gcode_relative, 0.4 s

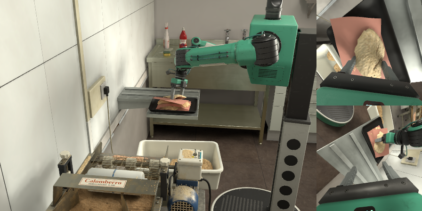R 570 -407 1052, 14 69 -71, 12 70 71, 80. L 570 -151 936, 11 23 -97, -41 -88 -26, 77. Base. Camera 79 1673 1680, 29 -87 -39, -95 -31 -1

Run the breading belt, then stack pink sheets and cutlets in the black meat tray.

T2 G91 G1 X0.6 Y1.3 Z3.5 A-3.8 B1.8 C-0.1 S76.3
